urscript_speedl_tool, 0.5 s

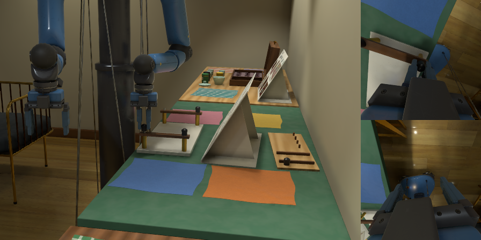R -391 375 1265, 0 100 0, -100 0 -5, 94. L -126 435 1546, 1 100 -10, -100 1 0, 21. Base. Camera 1338, 0 26 97, 100 -2 0

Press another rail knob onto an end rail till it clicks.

speedl(in_tool([0.000, 0.000, 0.000, 0.00, 0.00, 0.00]), a=5) # right
rq_move(0) # right
speedl(in_tool([-0.002, -0.001, 0.016, -0.02, 0.01, 0.00]), a=5) # left
rq_move(255) # left
set_base([0.000, 0.000, 0.000])
